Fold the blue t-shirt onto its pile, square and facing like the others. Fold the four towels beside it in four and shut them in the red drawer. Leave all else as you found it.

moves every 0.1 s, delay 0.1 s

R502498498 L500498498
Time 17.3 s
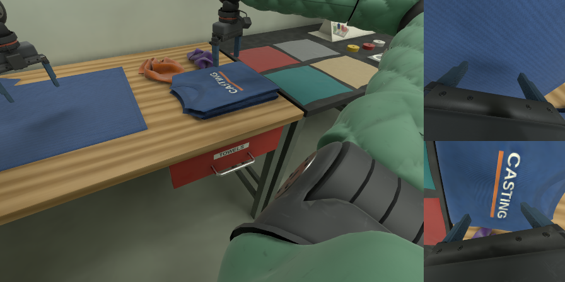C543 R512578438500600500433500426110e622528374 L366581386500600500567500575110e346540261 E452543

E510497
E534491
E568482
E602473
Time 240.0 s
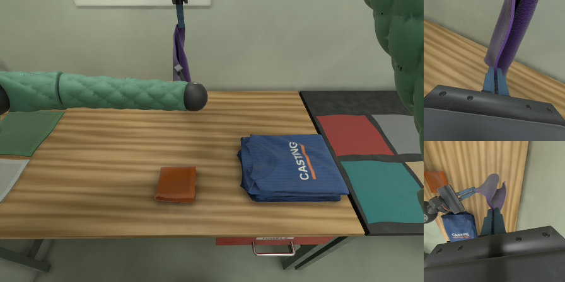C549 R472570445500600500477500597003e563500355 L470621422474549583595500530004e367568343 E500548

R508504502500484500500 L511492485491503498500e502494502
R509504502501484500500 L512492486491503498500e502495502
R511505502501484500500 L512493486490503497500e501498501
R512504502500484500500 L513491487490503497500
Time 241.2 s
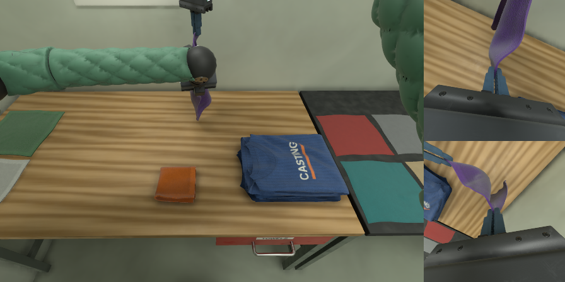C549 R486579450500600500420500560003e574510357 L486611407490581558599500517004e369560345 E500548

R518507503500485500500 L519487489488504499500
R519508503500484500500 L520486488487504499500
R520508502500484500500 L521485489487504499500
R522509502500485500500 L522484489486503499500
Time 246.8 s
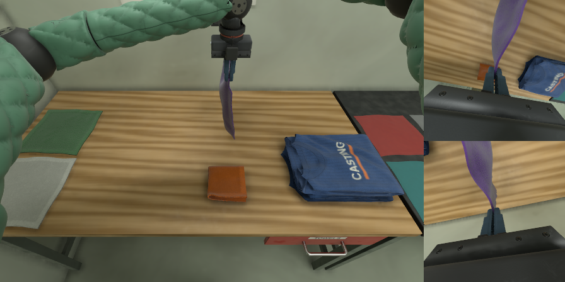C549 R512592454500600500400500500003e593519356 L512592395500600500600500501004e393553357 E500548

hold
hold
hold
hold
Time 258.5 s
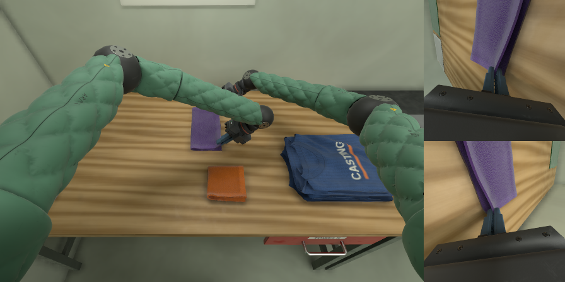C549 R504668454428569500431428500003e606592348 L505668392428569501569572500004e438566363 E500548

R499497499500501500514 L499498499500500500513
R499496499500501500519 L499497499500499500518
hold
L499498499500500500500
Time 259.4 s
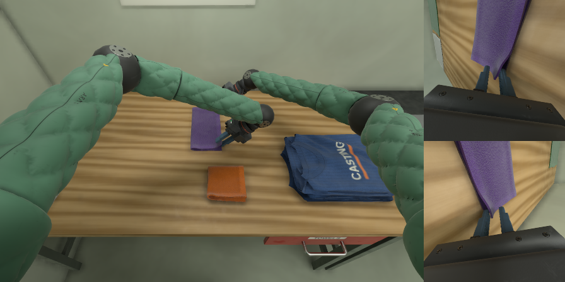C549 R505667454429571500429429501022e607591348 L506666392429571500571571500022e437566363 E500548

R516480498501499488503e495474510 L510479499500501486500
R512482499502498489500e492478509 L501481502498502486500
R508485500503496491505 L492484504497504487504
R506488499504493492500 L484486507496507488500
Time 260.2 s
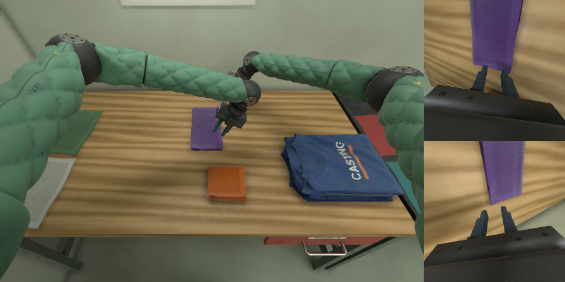C549 R514655454449586500415450485030e611573351 L504654396457590501589542483030e414558362 E500548

R502491499508485496503e486498506 L471491515493516490503
R501493499508484496500 L471492516494517491500
R501494499508484495500 L472492516495517492500
R502494499508484495500 L473494517495518492500
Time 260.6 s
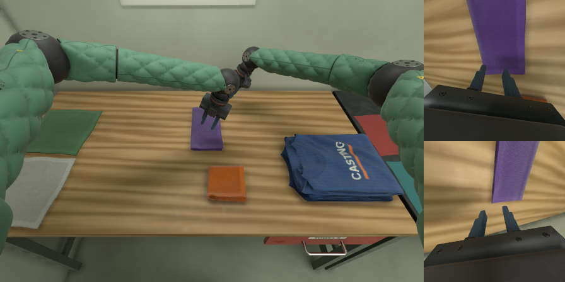C549 R516652454455589500418458461036e611570352 L492650403470595500588527460036e397556358 E500548

R501495499508484495500 L476495517496517492500
R501496499507484495500 L480496516497516493500e485505494
R500497499506485494503 L483497516497516493500e490504496
R499498499506486494500 L486499516498516493500
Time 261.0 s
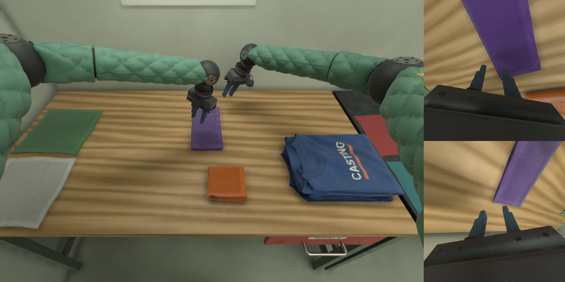C549 R517651454461592500427469439036e610568353 L483649410481598500578515439036e386556354 E500548

R499500498506485493500 L485500518498516493500
R498500499506484492500e476499510 L486499519498517494500
R497500499505483491500 L486500519499517494500
R496500499504483491500 L488501520499518493500
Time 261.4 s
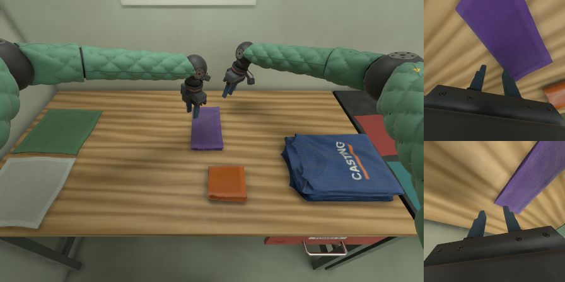C549 R516651454470595500440481422039e607565355 L477649418490600500562506422036e380557351 E500548

R496501498504482492500 L488501521499518493500
R495501498504483492500 L489501522500517494500e504512501
R496502499504483492500 L490502522501517495500e506509502
R495502499503484493500 L491503523501517496500
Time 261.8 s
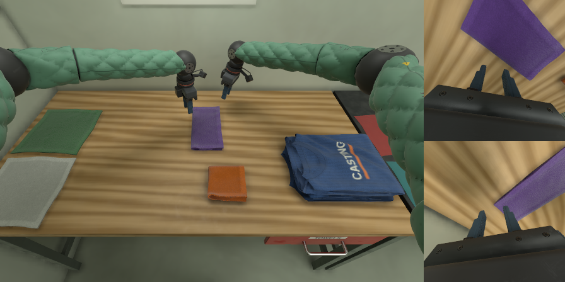C549 R515652454482598500459492409039e601563357 L472650427500600500541500409036e377560349 E500548

R495503498502485494500 L492504523501516496500
R495503499501486495500 L495503524501514497500
R494504499501487496500e475507505 L496504524501512498500
R493505498501489498500 L500505524501511498500
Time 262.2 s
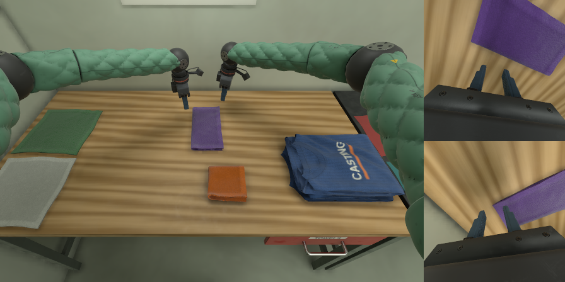C549 R513654454490600500480498402039e595562359 L469652437505600500519499402036e378563350 E500548

R492506499501490499500 L504508524501510499500
R488512499501492499500 L516515525501509500500e543518515
R485516499501493500500 L525521525501507500500e554521518
R487515499501495500500 L526521520501504500500
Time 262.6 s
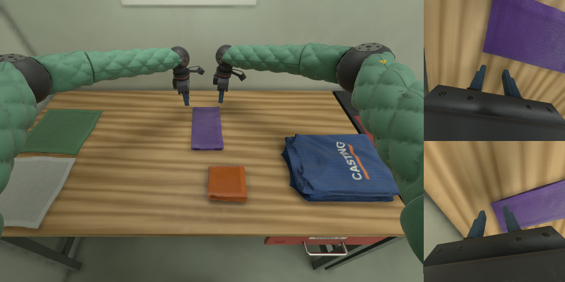C549 R509658454493600500494499400039e590564360 L471656448507600499505499400036e387567354 E500548

R490511498500497500500 L521516514501503500500
R495505498 L511507506
hold
R500497498501500500500
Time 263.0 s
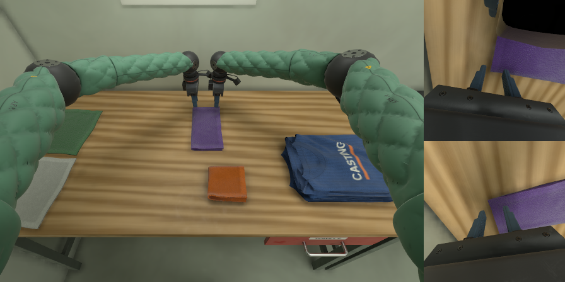C549 R504664454493600499500499400039e585567360 L479664454507600499499499400036e399572356 E500548

hold
hold
R501499500
hold
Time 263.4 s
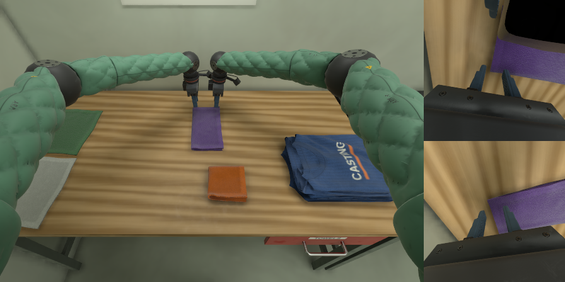C549 R504664454493600500500500400039e586567360 L479664454508600500500500400036e399572357 E500548

R501498499 L501498499
R502498499
hold
L501498499
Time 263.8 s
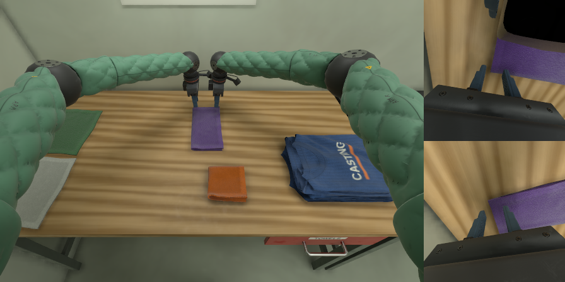C549 R504664454493600500500500400039e586567360 L479664454508600500500500400036e400572357 E500548

L501498499
hold
R500502499498500500500 L501501498498500501503
R500507498494500500500 L501506496494500501500
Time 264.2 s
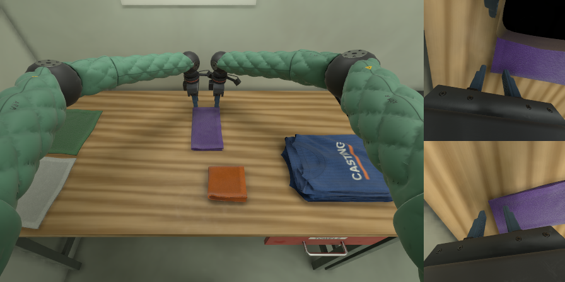C549 R504664454493600500500500400039e586568360 L479664454508600500500500400036e400572357 E500548

R499511497491499500500 L502511495491500500504
R499513497490499500500 L501513496490500500500
R499511497493500500500 L501510497493500500500
R500507497496500500500 L501508497
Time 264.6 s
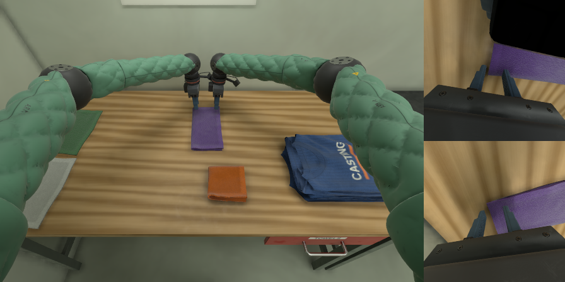C549 R504668454493599489500489401039e579573361 L479668453507599489500489401036e406576358 E500548

R501504498 L500505498499500501500
R501503498 L501503498
R501504499 L501504498
R501505499 L500505499
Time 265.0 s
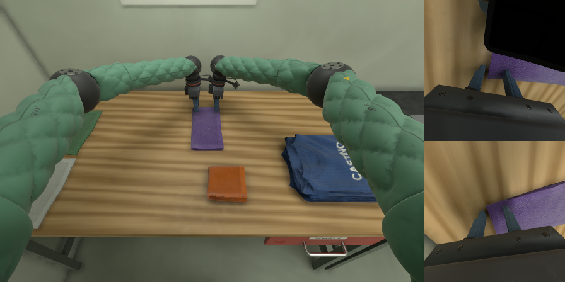C549 R504671453493599485500485401039e576576360 L480671453506599485499485401040e409578358 E500548

R500504499500500500496 L500504499500500500495
R500503497499500500500 L500503497499500500500
R500503496497500500492 L500503496497500500490
R500503495497500500500 L500502496496500500500
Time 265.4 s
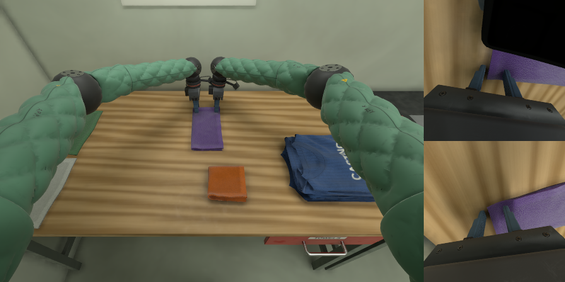C549 R504673454493599485500485401035e575577361 L480673453506599485500485401035e410580359 E500548

R500503494496500500494 L500502495496500500495
R500503493495499500500e475511499 L500502494496500500500
R500503492494499500494e472511500 L500502493495501500494e525509502
R500503491494500500500 L500502492493501500500e529510502
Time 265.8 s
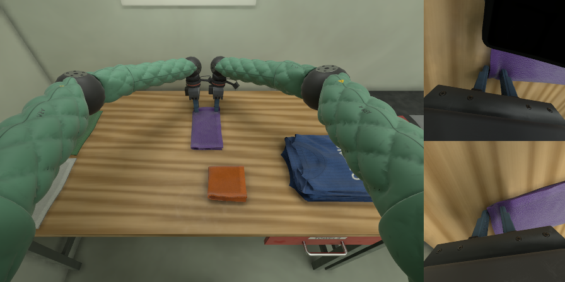C549 R504672453493598481501481402026e573577361 L480672452506598481500481402026e412580359 E500548

R500503492493500500494 L500502493493500500494e531512502
R500503492492500500500 L500503493492500500500e534514501
R500503492493500500494 L500503493493500500494
R500504492 L500504492
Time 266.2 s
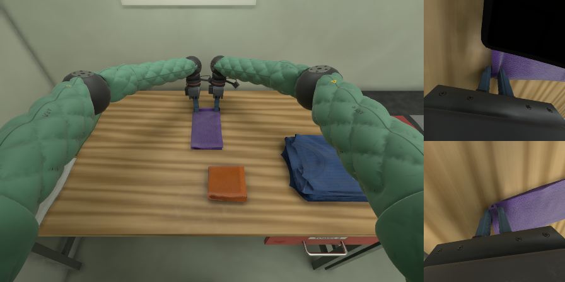C549 R504672452493596473501473404016e568578361 L480672451506596473499473404016e416580359 E500548

R500504493498500500494 L501504493498500500494
L500504493
R500504494499500500494 L500504494499500500494
R500504494499500500494 L500504494499500500494
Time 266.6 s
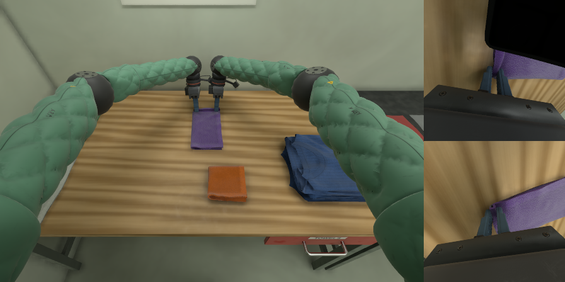C549 R504672451493595470500470405012e567579361 L480672450506595470499470405012e417581359 E500548

R500504494499499500494 L500504495499500500495
hold
hold
hold
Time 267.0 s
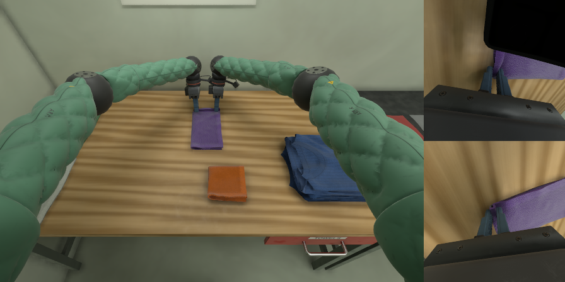C549 R504672451493595470501470405011e567579361 L480672450506595470499470405011e417581359 E500548

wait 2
R500498493501500500500 L500498493501500500500
R500492491504501500500 L501491492504500500500
R501482491507501500500 L500482491507500500500
R501475490509500500500 L500474490509500500500
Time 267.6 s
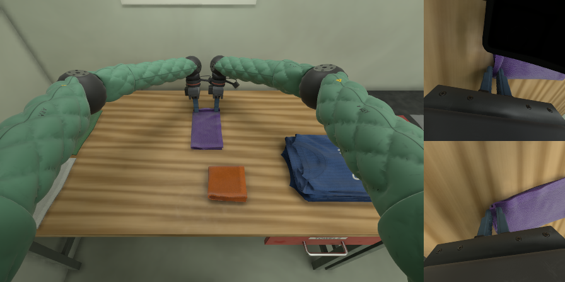C549 R504671449493596474500474404011e572577360 L480671448506596474499474404011e413579358 E500548

R501472488511500500500 L500473488511499500500
R501475485511500501500e523484498 L501476486511499500500e480486498
R501477484511501501500e522483498 L500478484511500500500
R501479482510501500500 L501478483510500500500
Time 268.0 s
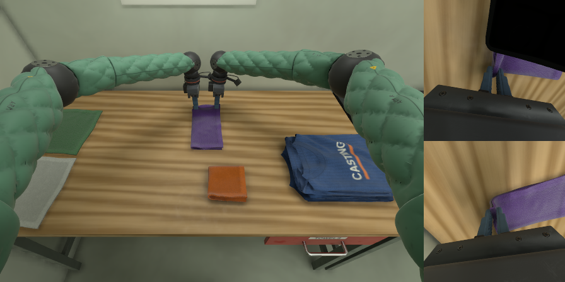C549 R504661444493599489500489401011e588567360 L480661444506599489500489401011e398572356 E500548

R501481480510500500500 L501481480510500500500
R501482478510500500500 L501484478510500500500
R501485477510500500500 L500485477511499500500
R501486476511500500500 L501486476511499499500
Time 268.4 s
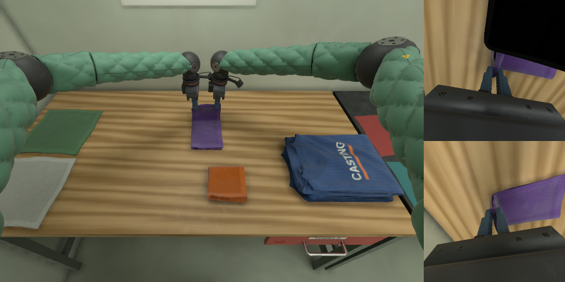C549 R504654436493600503499503400011e600559357 L480654436506600503500504400011e386565353 E500548

R501488475511500500500e515489495 L501488475510500499500
R501490473510500500500e512490496 L501491475510500500500
R501493474510500500500e511494495 L501493475510500500500e489496495
R501496473510501500500e511497496 L501495474510500500500
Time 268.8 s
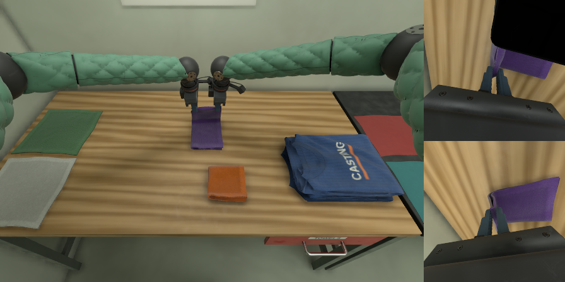C549 R505649427493598519500519402011e610551355 L480650426507598519501519402011e375561349 E500548

R501497474510501501500 L500497474510500500500
R501500473510500500500 L501500473510500500500
R502502474510500500500 L501501474510499500500
R501503474510500500500 L501503474511499500500
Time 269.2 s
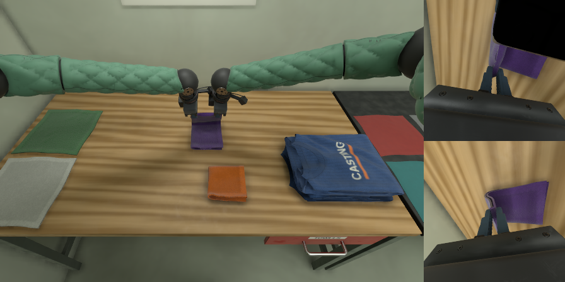C549 R505649416493594533499533406011e616549352 L480649416507594533501533406011e368559345 E500548

R501506474511500500500 L500506474511499501500
R501509475511501500500e503511499 L500509475511500500500e499509498
R501511476511501500500 L502510477511500500500e498514497
R501512477512500500500 L501512478512500500500e498520496
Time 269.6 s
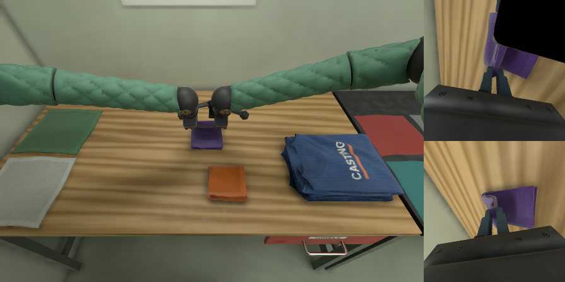C549 R505652407493588547498547412011e620551350 L480652406507588547502547412011e364561343 E500548

R501515479512500500500 L501514480512500500500
R501518481512500500500 L500517481512500500500
R501519484513501500500 L501518484513499500500
R501519487513501500500 L501519487513499500500
